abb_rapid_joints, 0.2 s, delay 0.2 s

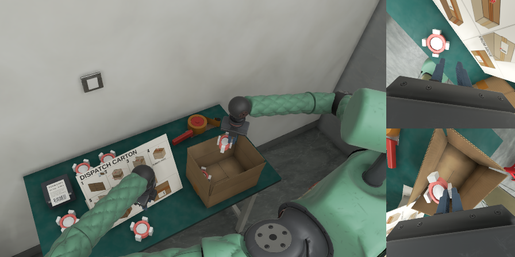R joints 51 44 -66 125 65 -101 125, 590 -135 281, 0 0 -100, -80 -61 0, 8. L joints 69 61 -100 118 66 -70 98, 598 301 156, 0 0 -100, 58 -81 0, 28. Torso joints 911. Base. Camera 5 567 1375, 51 -41 -75, -59 -81 5
T_ROB_R: MoveAbsJ [51.2,44.4,-65.9,125.0,64.7,-100.7,125.0], vmax, fine, tool0;
T_ROB_R: g_MoveTo 8.0;
T_ROB_L: MoveAbsJ [68.9,61.0,-99.8,118.2,66.3,-70.4,97.9], vmax, fine, tool0;
T_ROB_L: g_MoveTo 28.1;
Set_torso [910.9];
Set_base [0.0,0.0,0.0];

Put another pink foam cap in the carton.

T_ROB_R: MoveAbsJ [51.1,44.5,-65.9,125.1,64.8,-100.7,125.0], vmax, fine, tool0;
T_ROB_R: g_MoveTo 7.2;
T_ROB_L: MoveAbsJ [64.6,60.5,-100.0,114.3,63.4,-66.7,100.8], vmax, fine, tool0;
